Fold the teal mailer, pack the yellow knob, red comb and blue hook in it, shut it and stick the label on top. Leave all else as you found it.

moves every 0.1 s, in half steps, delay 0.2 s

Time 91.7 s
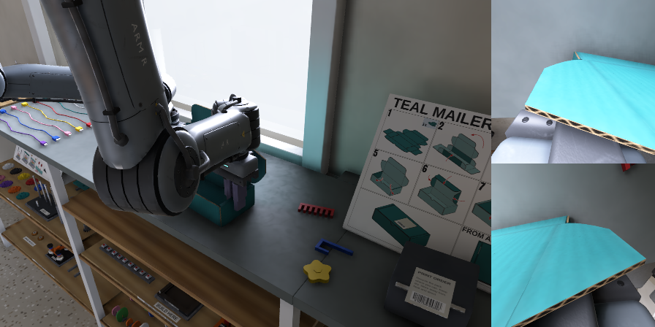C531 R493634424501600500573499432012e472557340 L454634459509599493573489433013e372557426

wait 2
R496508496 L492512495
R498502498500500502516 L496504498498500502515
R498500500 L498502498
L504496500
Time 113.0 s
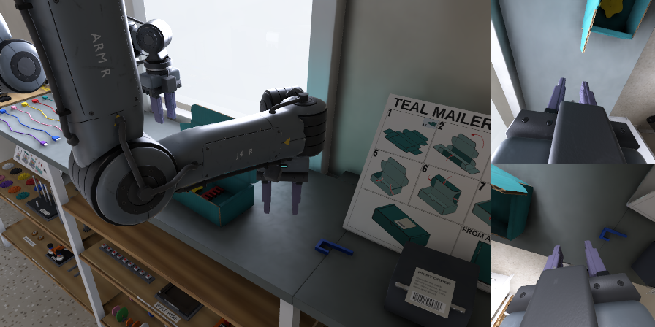C531 R517622402500600500600500494047e465558340 L445609488500600500432500426030e389554430

R531508492500464500500e525498494
R531510492500464500500e527498494
R531508490500462500500
R529508490500462500500e531496492
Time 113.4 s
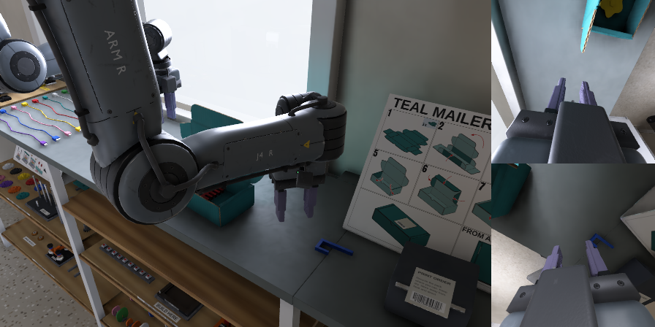C531 R523623400500600500597500522047e471557340 L445610488500600500432500426030e389554431

R529508492500464500500e531494490
R529510492500464500500e535492491
R531510492500464500500
R531508490500464500500
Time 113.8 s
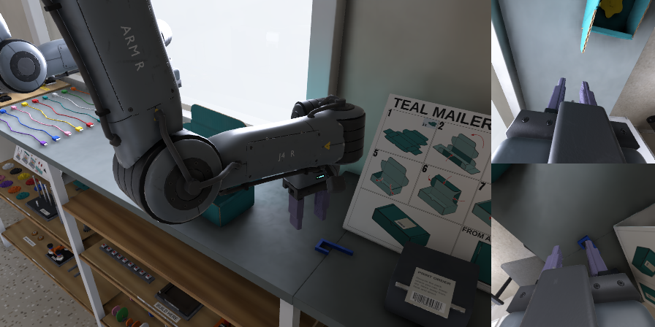C531 R529625398500600500587500549047e478556338 L445609488500600500432500426030e389554431

R531508490500464500500
R529510492500464500500
R529508492500464500500
R529506492500466500500
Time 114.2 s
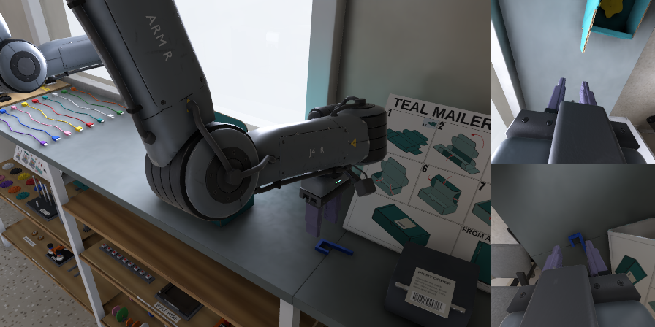C531 R536628396500600499570500571047e487554336 L445609488500600500432500426030e389554431

R516504495502480500500
R506502498502494500500
hold
hold
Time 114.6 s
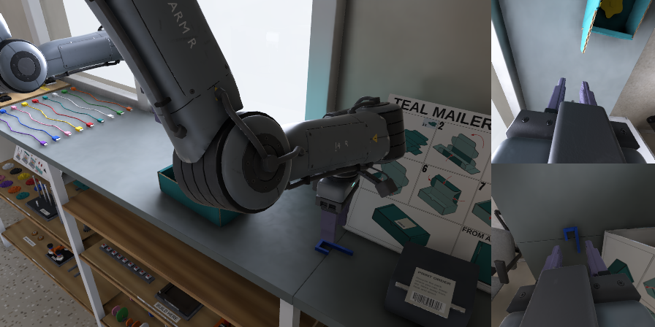C531 R541629395500600500555500584047e495551333 L445609488500600500432500426030e389554431

hold
hold
R496530502
R494558502
R496558498
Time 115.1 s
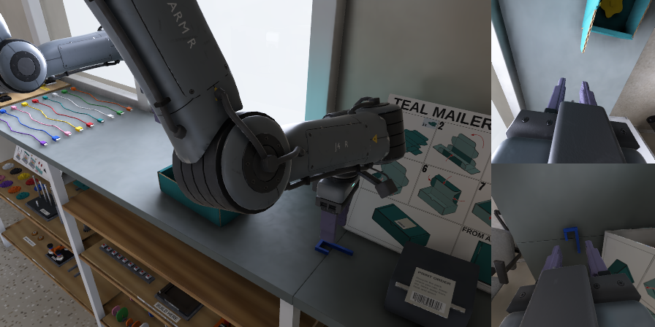C531 R541629395500600500555500584047e495551333 L445609488500600500432500426030e389554431

R500542498
R502522500
hold
hold
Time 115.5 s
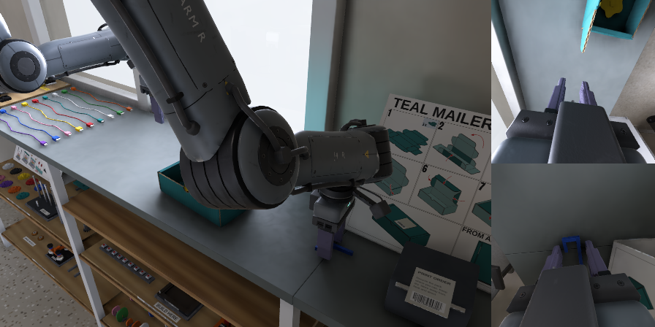C531 R540641395500600500555500584047e497550332 L445609488500600500432500426030e389554431

R500500500500500500492
hold
hold
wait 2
R498500498500500500492
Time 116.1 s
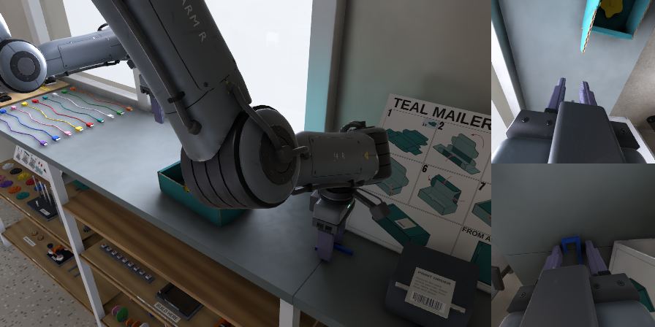C531 R540641395500600500555500584046e498550332 L445609488500600500432500426030e389554431

hold
R500500500500500500492
hold
hold
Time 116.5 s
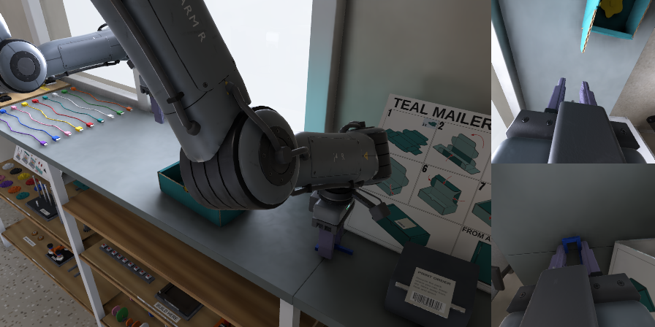C531 R540641395500600500555500584032e497550332 L445609488500600500432500426030e389554431

hold
hold
R498468502
R494438502500504500500
R488440503500516500500
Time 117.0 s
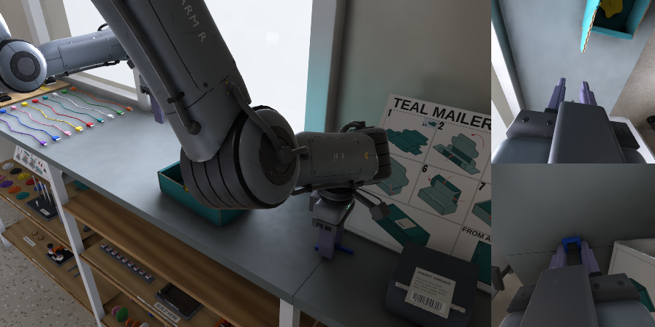C531 R540640395500600500555500584031e498550332 L445609488500600500432500426030e389554431

R477456506498530500500e454520521
R471472508498536500500
R469482508500536500500
R473486506500536500500
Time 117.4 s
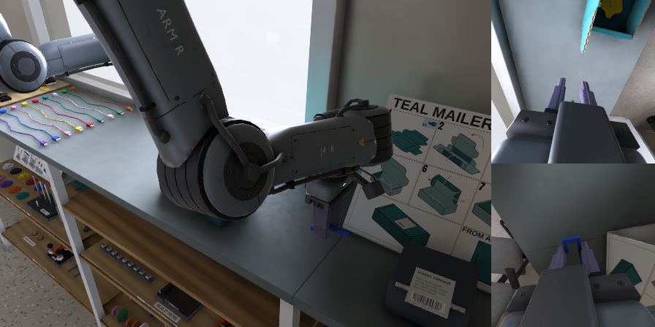C531 R537629396501600500564499576031e491552333 L445610488500600500432500426030e389554431

R471490508500536502500
R471492510500536500500
R471492508500534500500
R471490506500534500500
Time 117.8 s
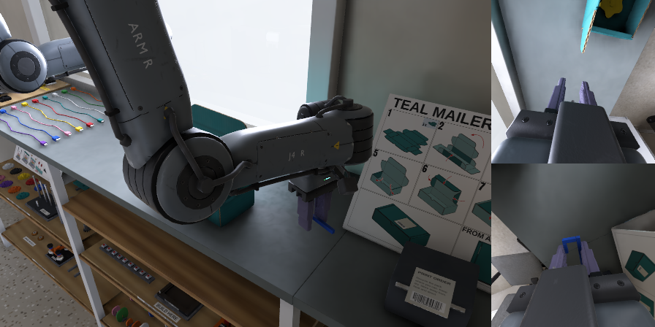C531 R530625398500600500585500553031e481556337 L445609488500600500432500426030e389554431

R471490508500536500500
R471490510500536500500
R471490508500536500500
R473490508500536500500
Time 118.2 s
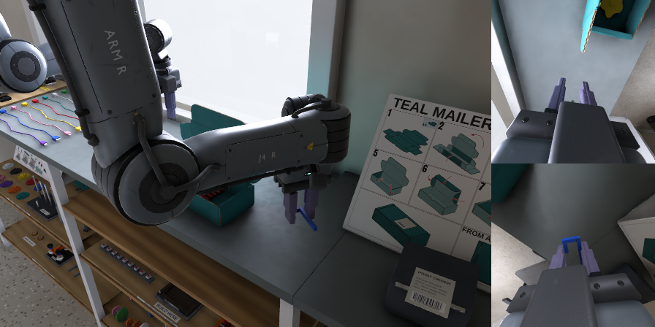C531 R524623399500600500596500528031e471557339 L445609488500600500432500426030e389554431

R471492508500534500500
R471492512500534500500
R469492514500536500500
R469492516500536500500
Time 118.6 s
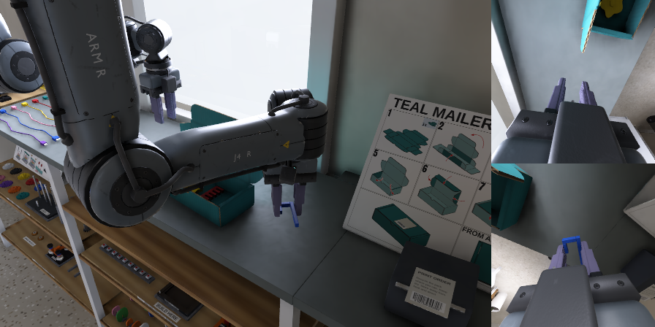C531 R518621401500600500600500501031e464558339 L445609488500600500432500426030e389554431

R466494520500534500500
R464496527500534500500
R461498533500536500500
R459500539500536500500
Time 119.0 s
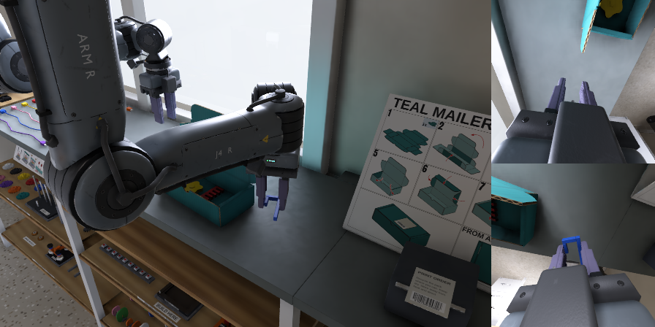C531 R510620405500600500597500474031e459558338 L445609488500600500432500426030e389554431

R456502545502534500500
R456502549502534500500
R452504552500534500500
R445506560500530500500
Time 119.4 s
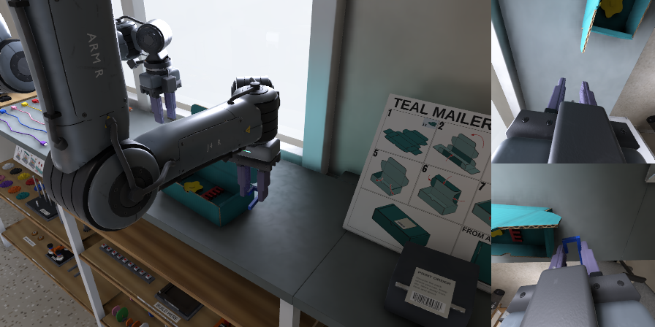C531 R501620415500600500586500449031e460558338 L445609488500600500432500426030e389554431

R441510566500524500500
R445512562500514500500
R456510551
R474506528
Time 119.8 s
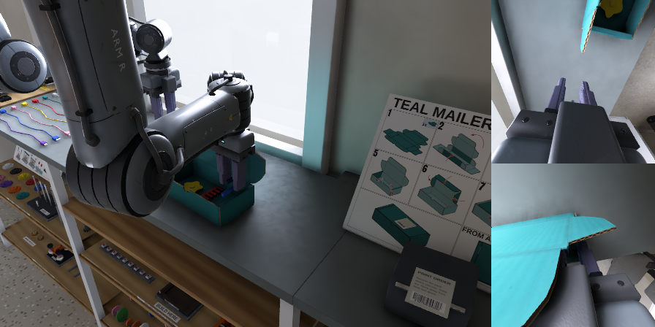C531 R489622428501600499574499433031e464558342 L445609488500600500432500426030e389554431

R491502509502500500500
hold
hold
R500526500
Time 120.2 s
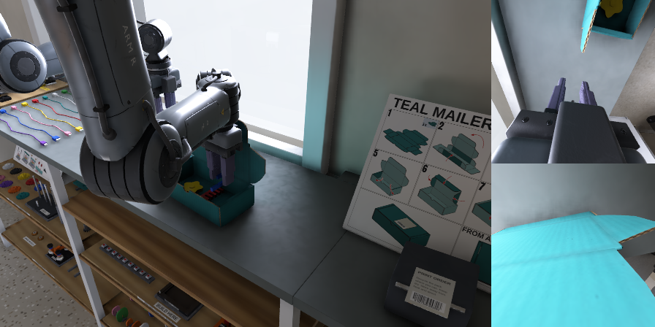C531 R485623433501600500573499432031e466557347 L445609488500600500432500426030e389554431

R500554500
R502564500
R500560500
R500548500
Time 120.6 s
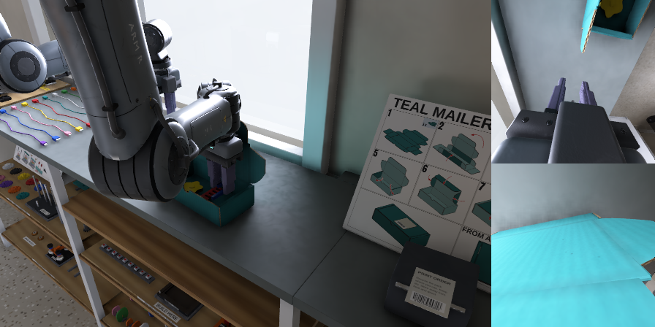C531 R485630433501600500573499432031e468557347 L445609488500600500432500426030e389554431

R500534500500500500514
R500516500
hold
hold
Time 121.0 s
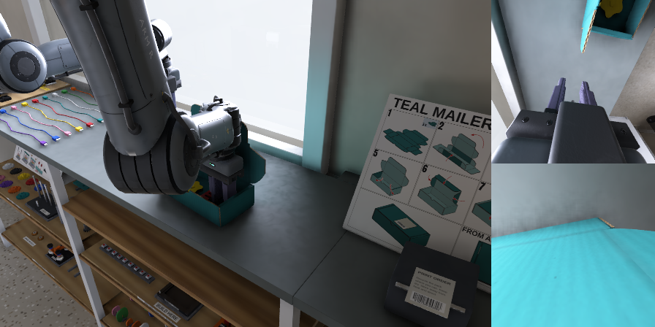C531 R485640433501600500573499432031e472557349 L445609488500600500432500426030e389554431

hold
hold
R500494500
R500468500
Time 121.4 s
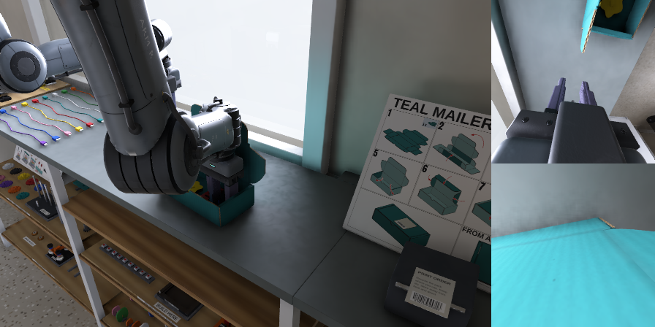C531 R485640433501600500573499432045e472557349 L445609488500600500432500426030e389554431

R502438498
R509420491
R520420473
R540444449500498500500
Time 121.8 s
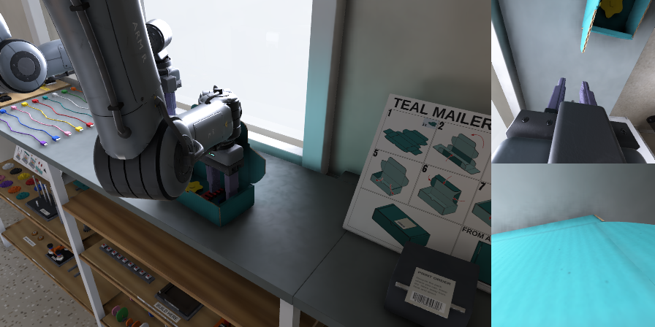C531 R485631433501600500573500432045e470557347 L445609488500600500432500426030e389554431

R560474426500492500493
R568488421498480500500
R570486429498470500492
R565484441500466500500
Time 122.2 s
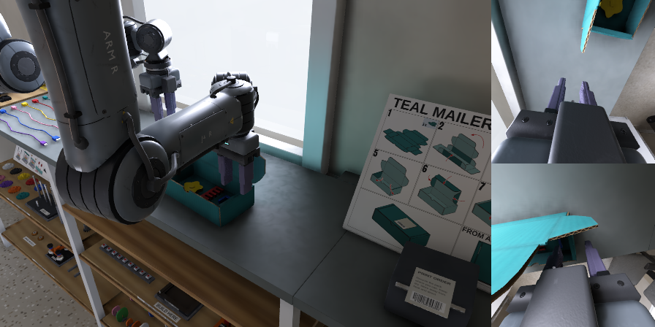C531 R495620420501600500576500435045e463558339 L445610488500600500432500426030e389554431

R558486448500464500500
R543488465498462500494e490500521
R531488486498464500500
R522490500500464500500
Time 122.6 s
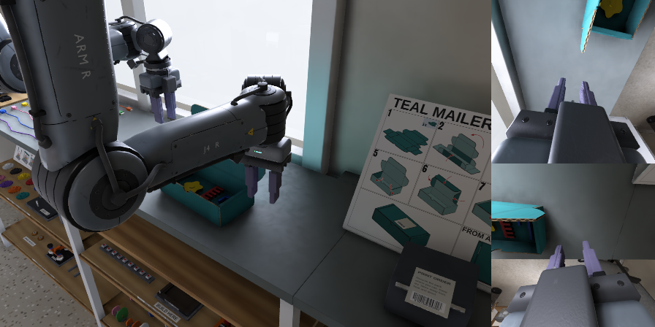C531 R508617408500600500591500458032e457557337 L445610488500600500432500426030e389554431

R516492503500464500500
R514492505498464500500
R513492509498464500500
R513492513500464500500
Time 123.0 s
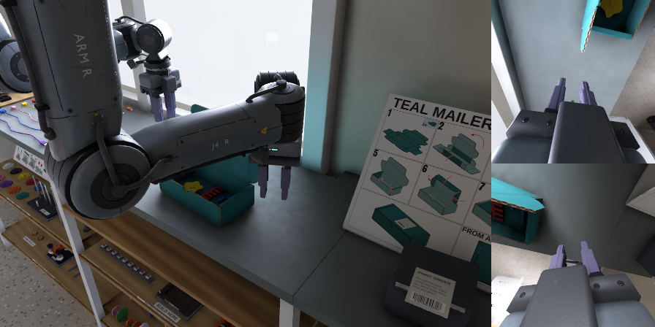C531 R513615407500600500599500484031e457558343 L445609488500600500432500426030e389554430

R511492511500464500500
R511492511500462500500
R509494513500464500500
R509492515500464500500
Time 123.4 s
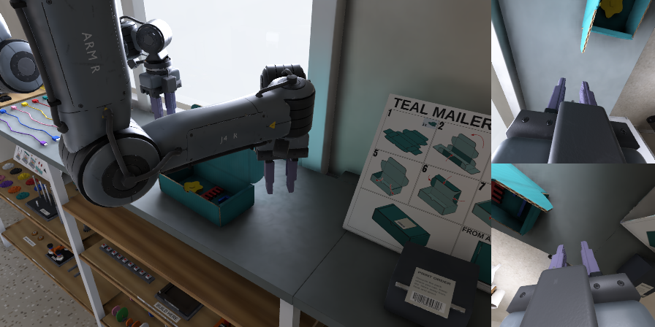C531 R516613409500600500599500513031e459557348 L445609488500600500432500426030e389554430

R509492515500464500500
R511492515500464500500
R511494511500464500500
R509494513500464500500
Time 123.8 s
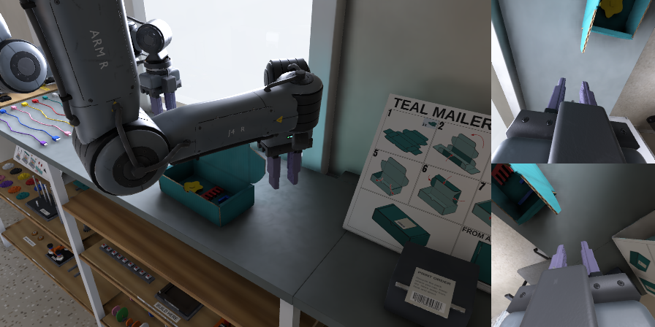C531 R518612413500600500592500540031e461557353 L445609488500600500432500426030e389554430

R509492513500464500500
R509492515500464500500e509498513
R509494513500466500500e508500503
R506496506500478500500
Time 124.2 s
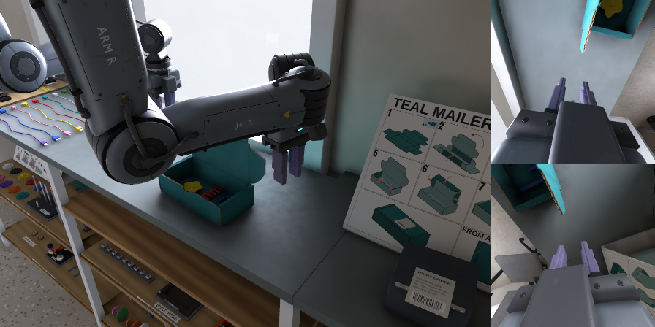C531 R520610415500600500577500563031e463556358 L445609488500600500432500426030e389554430

hold
hold
hold
R478500520500502500504 L522500480500502500505
R457500541500502500505 L543500459500502500506
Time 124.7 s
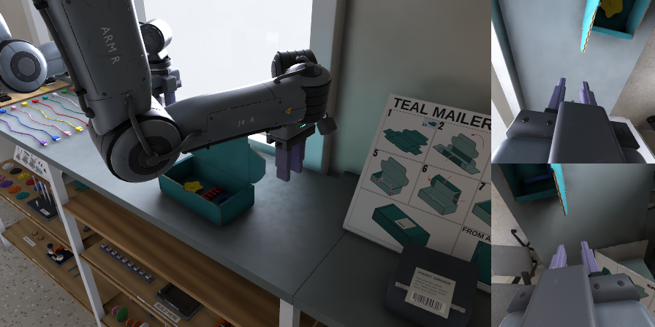C531 R521609417500600500568500573031e464556359 L445609488500600500432500426030e389554430

R448500548 L554500450
R448502548 L552500452498500500504
R455502543 L547500457
R463500533 L539500467
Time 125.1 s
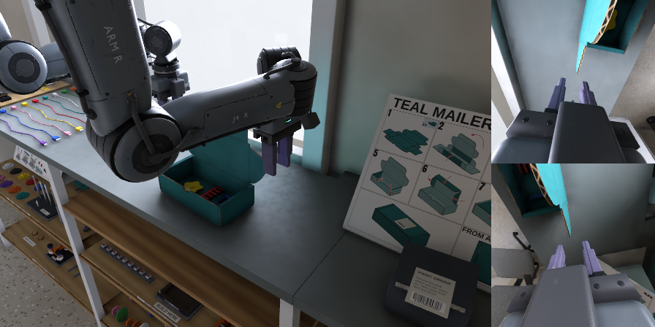C531 R513609424500600500569500573036e464556359 L453609481500600500432500427031e390554429

R478498520 L519500481
R491500507502500500497 L504500494
L500500498
L500500498500502498492
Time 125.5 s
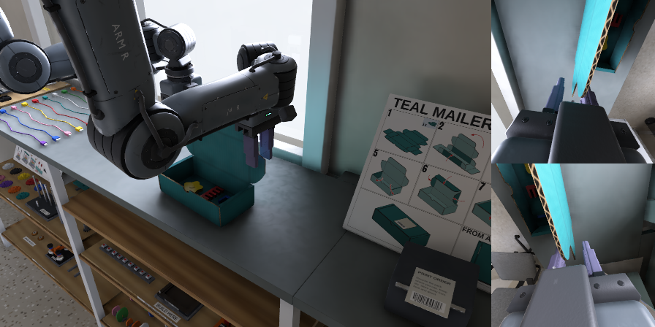C531 R506609431500600500569500573036e464556360 L461609473500600500432500427034e392553429

R502500500500500500492 L500500500
R500500500 L500500502500500500492
R500500500500500500492
L500500500500500500492
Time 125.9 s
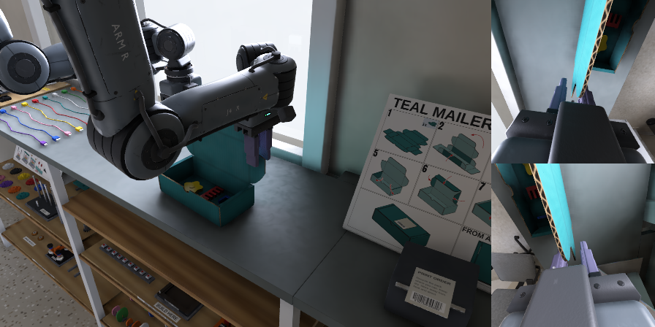C531 R506610431500600500569499573028e464556360 L461609473501600500431500428026e392554429

R500500500500500500492
L500500500500500500496
R500500500500500500495 L500500500
L500500500500500500497
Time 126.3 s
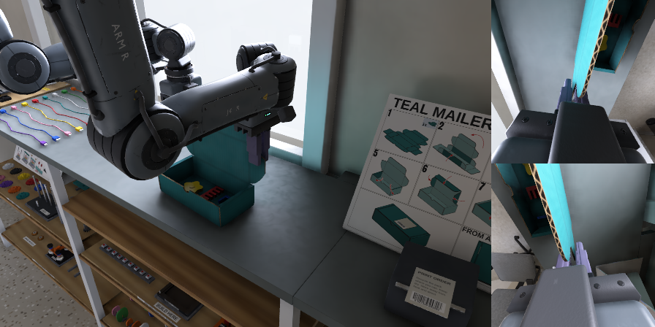C531 R506610431500600500569499573012e464556360 L461609473500600500431500428010e392554429

R500500500500500500497
hold
hold
R500500500500502500500 L500500500500496500500
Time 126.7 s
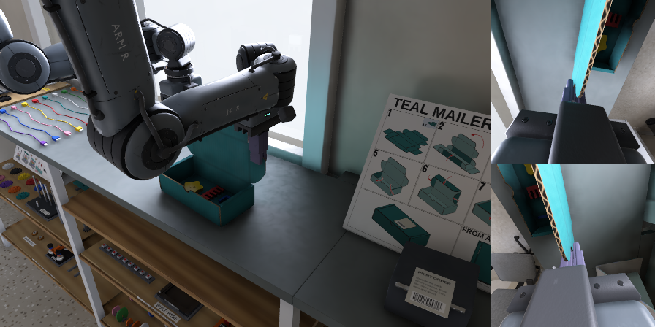C531 R506610431500600500569499573002e464556360 L461609473500600500431500428002e392554429

R498500498500516500500 L498500498500484500500
R494500496500530500500 L496500494500470500500
R492500493500536500500 L495500492500462500500
R492500495500538500500 L495500492500462500500
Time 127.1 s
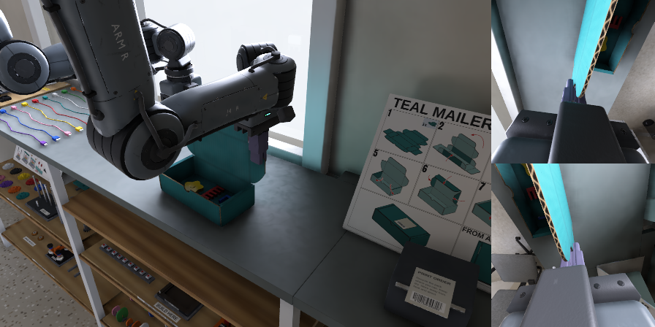C531 R505610431500600500572500569002e464556359 L461609473500600500435500424002e392554429

R492500495500538500500 L497500492500462500500
R492500495500538500500 L497500492500462500500
R492500497500538500500 L499500492500462500500
R492500497500538500500 L499500492500462500500
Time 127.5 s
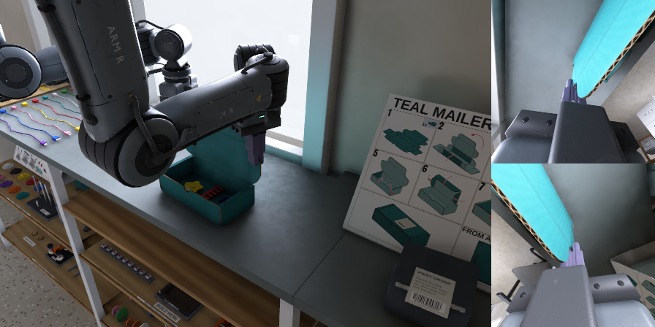C531 R504610430500600500589500546002e462556356 L459609471501600500459500409002e389555426

R492500497500538500500 L499500492500462500500
R492500499500538500500 L499500490500462500500
R492500499500538500500 L501500492500462500500
R490500499500538500500 L501500492500462500500
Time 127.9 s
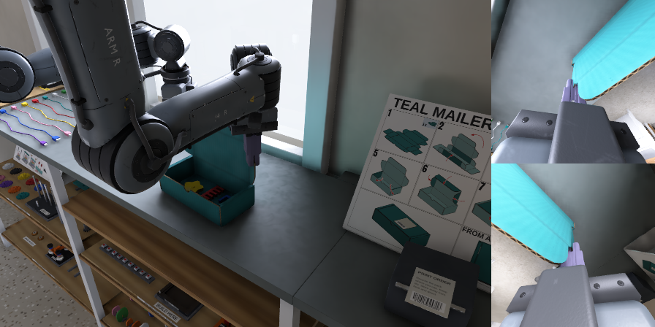C531 R502610429500600500597500522002e462557353 L459609470501600500483500401002e386556424

R490500501500538500500 L501500492500462500500
R490500501500538500500 L501500490500462500500
R492500501500538500500 L503500490500462500500
R492500503500538500500 L505500490500462500500
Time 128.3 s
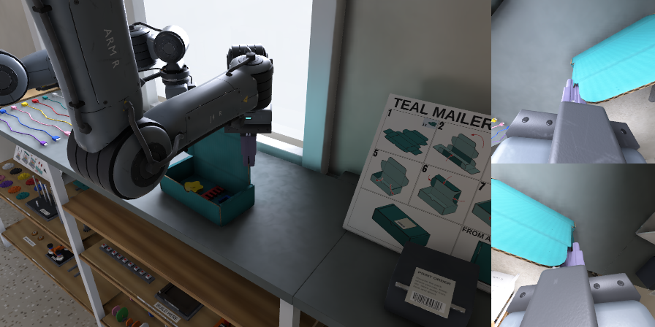C531 R500610429500600500599500490002e461557351 L459609468500600500516500401002e384556423

R492500503500538500500 L505500492500464500500
R492500503500536500500 L505500492498464500500
R492500505500536500500 L505500492498462500500
R492500505502536500500 L505500492500462500500
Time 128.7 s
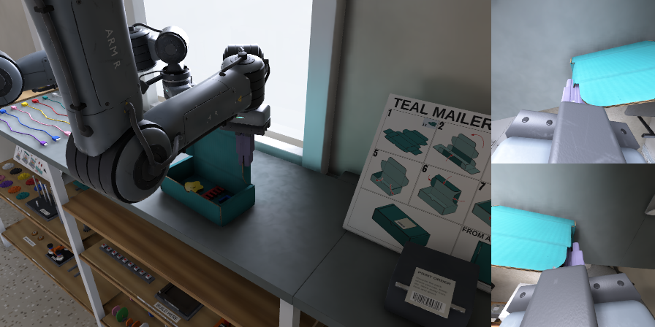C531 R498610430500600500592500461002e462557349 L459609466500600500544500410002e382556423

R490502503506536496500 L503502490504466496500
R488504499511532491500 L501504488509470491500
R486506493519522485500 L495508486515478483500
R485508489526512478500 L489510483522488478500
